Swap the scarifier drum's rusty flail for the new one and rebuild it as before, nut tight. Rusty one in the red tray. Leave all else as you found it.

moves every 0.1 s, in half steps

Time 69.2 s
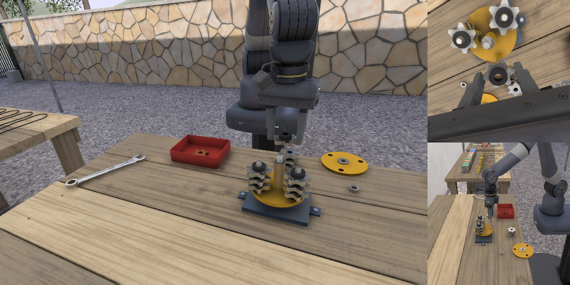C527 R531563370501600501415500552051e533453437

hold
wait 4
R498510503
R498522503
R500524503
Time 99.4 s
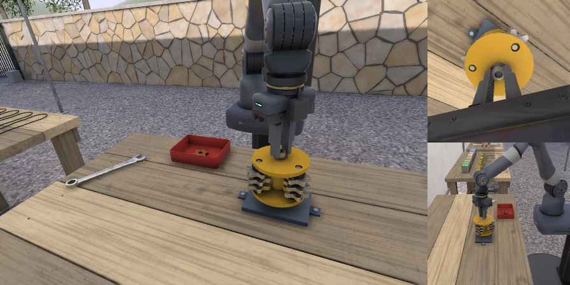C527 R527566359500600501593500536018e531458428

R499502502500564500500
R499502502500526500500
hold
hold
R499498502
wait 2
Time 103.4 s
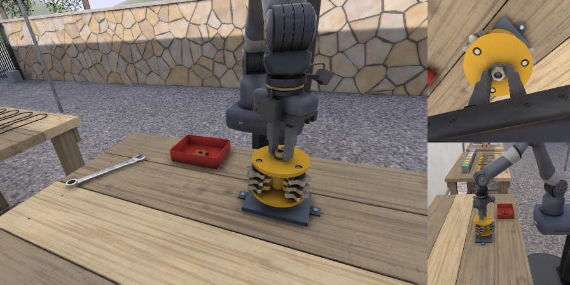C527 R527566359500600501562501422027e531458428

hold
R499498502
R499498502500500500481
hold
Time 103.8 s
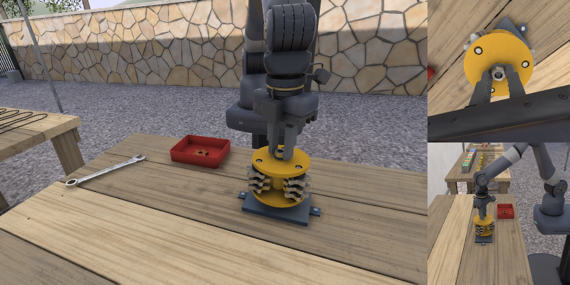C527 R527566359500600501564501423021e531458428

hold
hold
R499498502500508500500
R499500502500546500500
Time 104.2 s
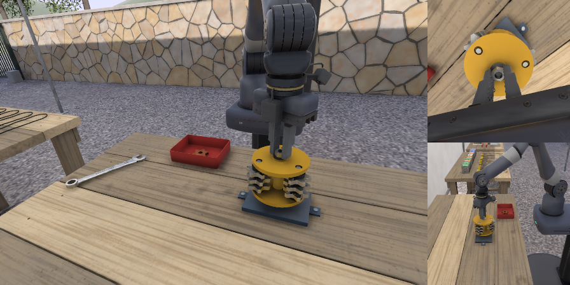C527 R527566360500600501563501422018e531458428

R499500502500586500500
R499500502500604500500
R499500502500606500500
R499500502500608500500
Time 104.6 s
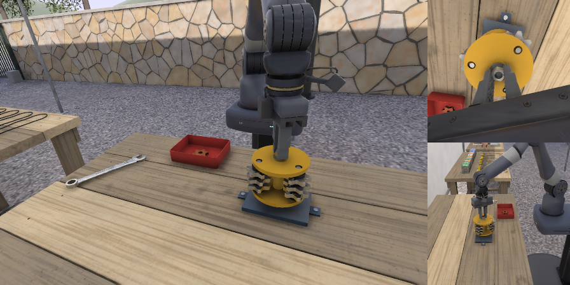C527 R527566360500600501498501400018e531458428

R499500502500610500500
R499500502500608500500
R500500500499610502500
R500500500500608500500
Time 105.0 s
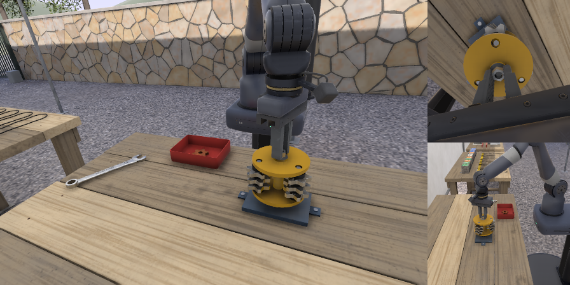C527 R527566360500600501426501433018e531458428

R500500500500608500500
R499500502500608500500
R499500502500608500500
R499500502500608500500
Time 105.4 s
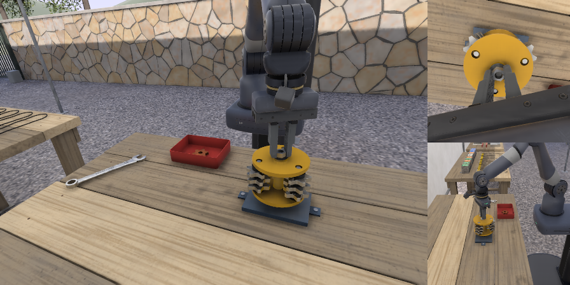C527 R527566360500600501400500506018e531458428

R499500502500610500500
R499500502499608502500
R499500502499606502500
R499500502500608500500
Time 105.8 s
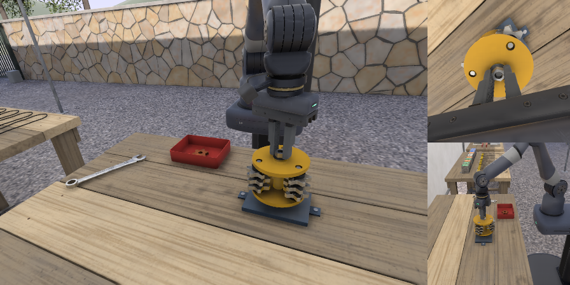C527 R527566360500600501435500576018e531458428

R499498502500610500500
R499498502500608500500
R499498502500608500500
R499498502500610500500
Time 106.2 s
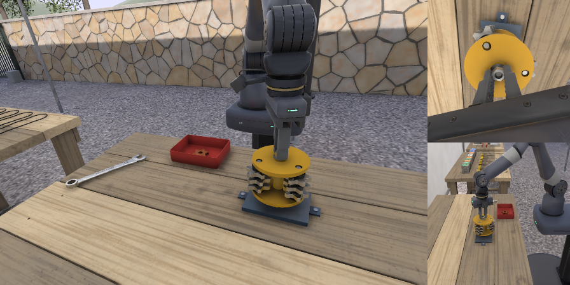C527 R527566360500600501511499599018e531458428

R499498502500608500500
R499498502500610500500
R499498502500608500500
R499498502500606500500
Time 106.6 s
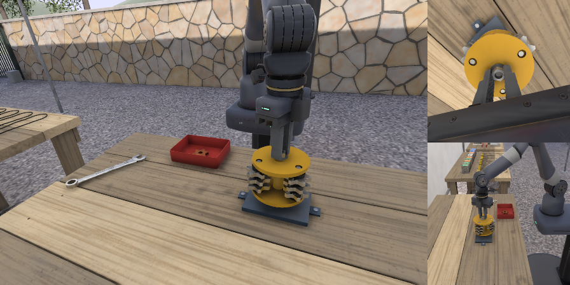C527 R527566359500600501579499561018e531458428

R499498502500602500500
R499498502500566500500
hold
hold
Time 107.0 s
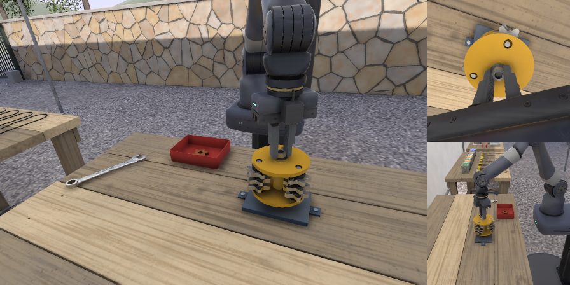C527 R527566359500600501599500517018e531458428

hold
R499498502500498500510
R499498502500498500509
R499498502500496500500
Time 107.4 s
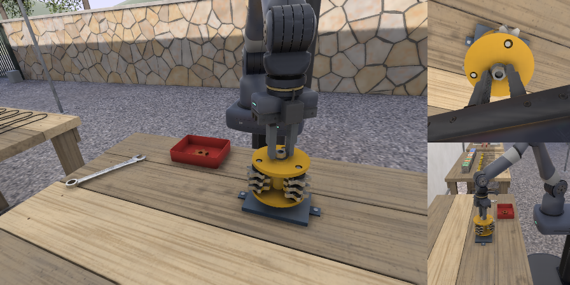C527 R527566359500600501598500518027e531458428

R500500503500490500500
R500500503500454500500
R500500503500414500500
R499498502500396500500
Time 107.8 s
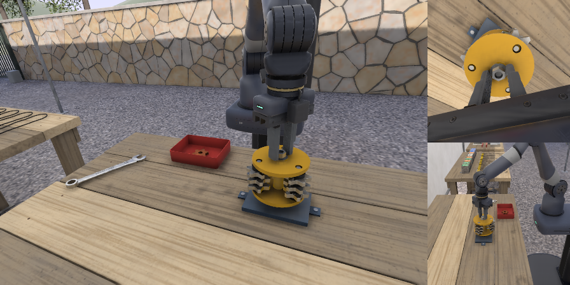C527 R527566359500600501582500557027e531458428

R499498502500392500500
R499498502500392500500
R499500502500390500500
R499500502500390500500
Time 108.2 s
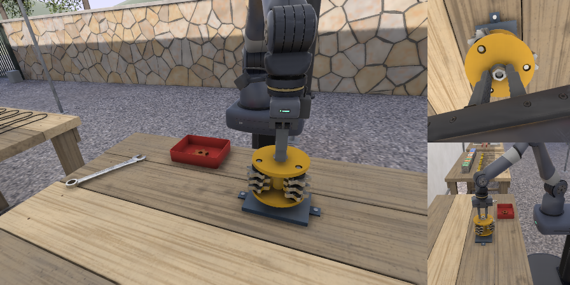C527 R527566359500600501515499599027e531458428

R499498504500394500500
R499498504500392500500
R499498502500392500500
R499498502500392500500
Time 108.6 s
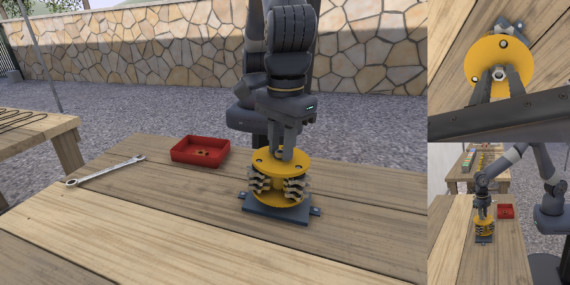C527 R527566359500600500440499580027e531458428

R499498502501394498500
R499498502501392498500
R499500502500392500500
R500500503500392500500
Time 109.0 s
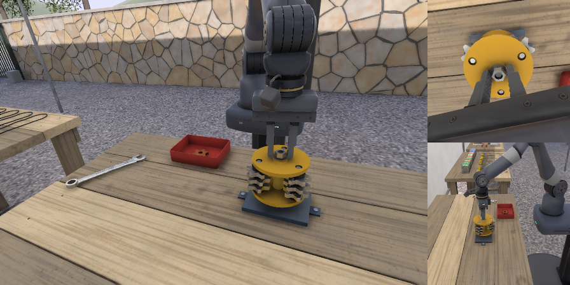C527 R527566359500600501401500513027e531458428

R500498503500392500500
R499498502500392500500
R499498502500392500500
R499498502500392500500
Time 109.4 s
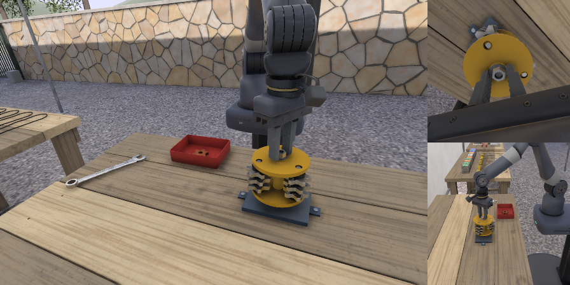C527 R527566359500600501422500438027e531458428

R499498502500392500500
R499500502500392500500
R500500503500394500500
R500498503500392500500
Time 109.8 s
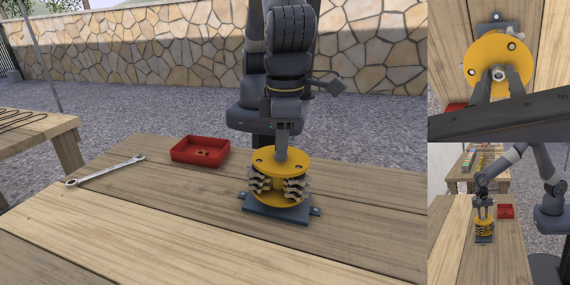C527 R527566360500600501491501400027e531458428

R499498502500394500500
R499498502500392500500
R499498502500398500500
R499498502500436500500
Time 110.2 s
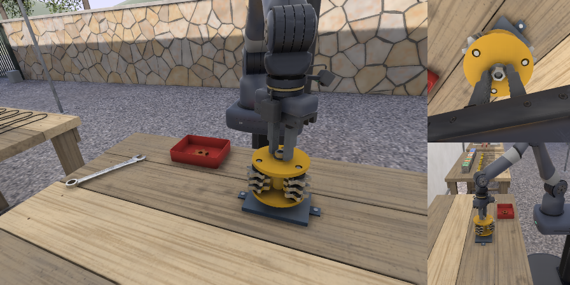C527 R527566359500600501561501421027e531458428

hold
hold
R500500503498500499500
hold
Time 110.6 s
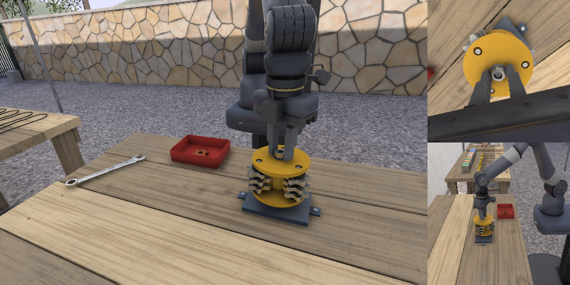C527 R527567359500600500564500423027e531458428

R499498502500500500500
hold
hold
R500498503500500500481
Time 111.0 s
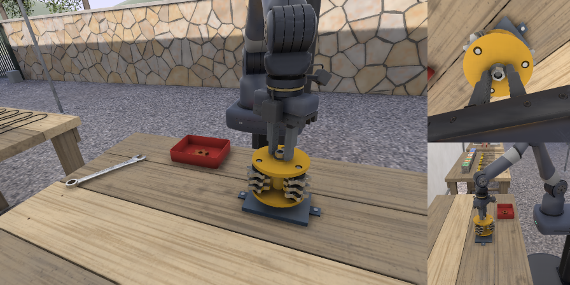C527 R527566359500600501564501423027e531458428

hold
hold
hold
R499500502500508500500
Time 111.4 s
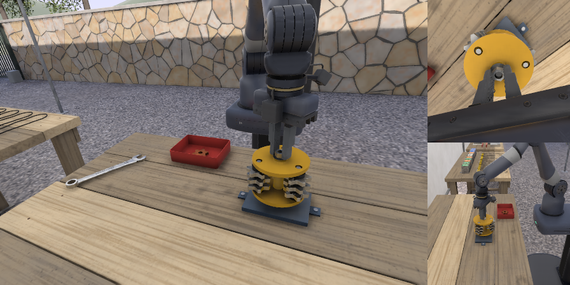C527 R527566360500600501563501423018e531458428

R499500502500544500500
R499500502498584499500
R499500502498606499500
R499500502500610500500
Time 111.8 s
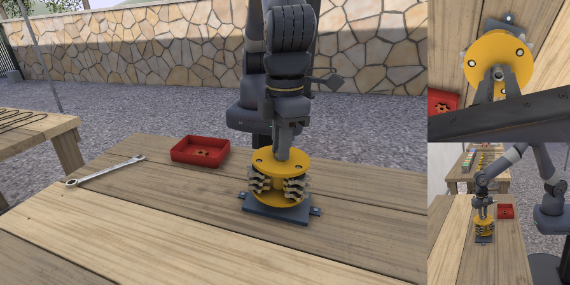C527 R527566360500600501507501400018e531458428

R499500502500608500500
R499500502500608500500
R499500502500608500500
R499500502500610500500
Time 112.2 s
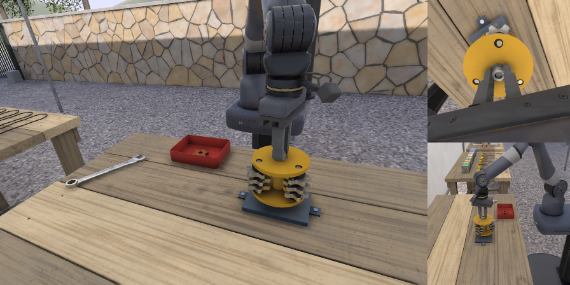C527 R527566360500600501433501425018e531458428

R499500502500610500500
R499500502500610500500
R499500502500610500500
R499500502500608500500
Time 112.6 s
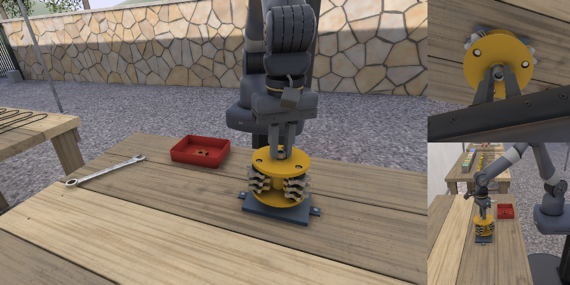C527 R527566360500600501400500497018e531458428

R499500502500608500500
R499500502500608500500
R499500502500606500500
R499500502500606500500
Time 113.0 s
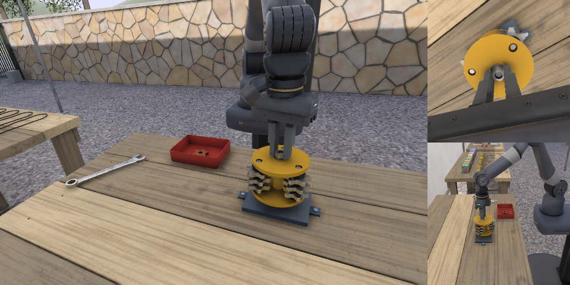C527 R527567360500600501428500570018e531458428

R499500502500608500500
R499500502500610500500
R499500502500610500500
R499498502500606500500
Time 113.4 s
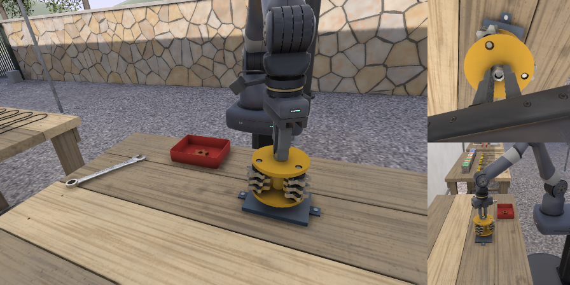C527 R527567360500600501501499600018e531458428

R499498502500608500500
R499498502500610500500
R499498502500610500500
R499498502500608500500
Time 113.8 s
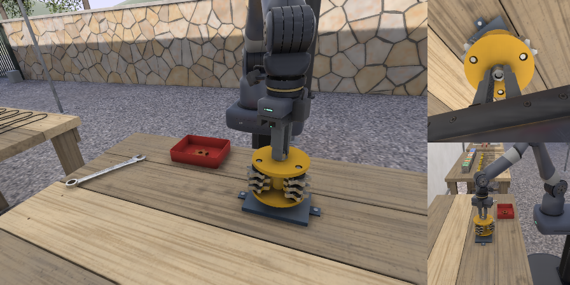C527 R527567360500600500573500568018e531458428

R499498502500610500500
R499498502500600500500
R499498502500564500500
R499498502500524500500
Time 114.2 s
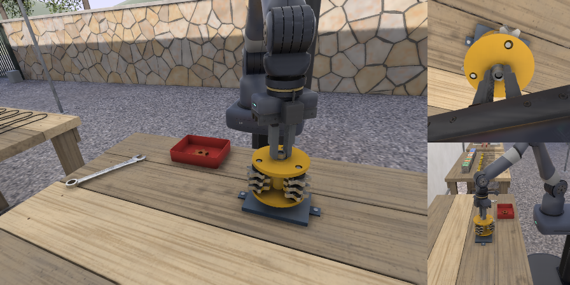C527 R527567360500600500599500517018e531458428

hold
hold
R499498502500498500510
R499498502500496500509
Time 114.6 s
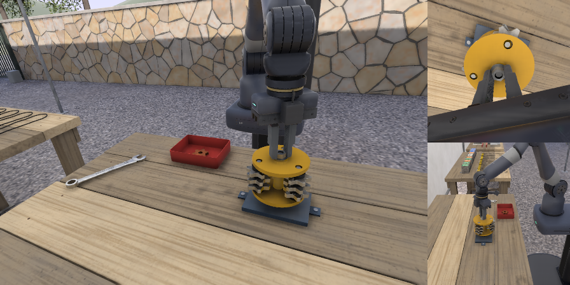C527 R527567359500600500599500517024e531458428

R499498502500496500500
R500500503500490500500
R500500503500454500500
R499500502500416500500
